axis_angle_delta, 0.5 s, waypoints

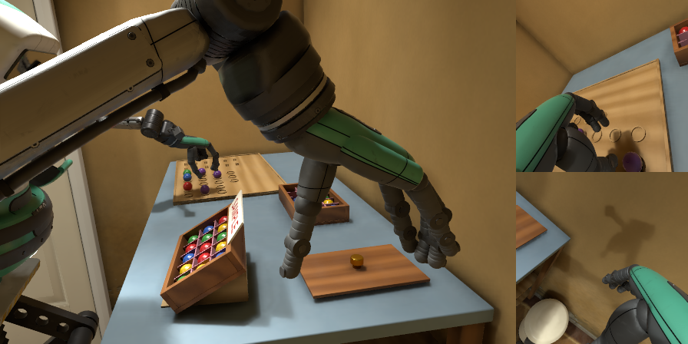R 519 -377 217, 0 0 -100, 100 0 0, 96, tips 15 -12 123, 21 106 124, 4 106 125, -13 107 122, -28 104 102. L 460 459 78, 22 10 -97, -87 -44 -24, 39, tips 14 -20 124, 24 -73 126, 6 -74 125, -10 -40 66, -22 -39 60. Base. Camera 379 -637 377, 21 94 -28, 97 -23 -5

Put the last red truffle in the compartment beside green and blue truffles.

right position: 0.0 0.0 -0.1; rotation: -0.96 0.23 -0.15 0.1; index: 0.0 0.0 0.0; ring: 0.0 0.0 0.0
left position: -6.6 3.6 -1.8; rotation: 0.00 0.07 1.00 6.9; gripper: 3.8; thumb: 0.0 0.0 0.0; index: 0.0 0.0 0.0; middle: 0.0 0.0 0.0; ring: 0.0 0.0 -0.1; little: 0.0 0.0 0.0
base: 0.0 0.0 0.0
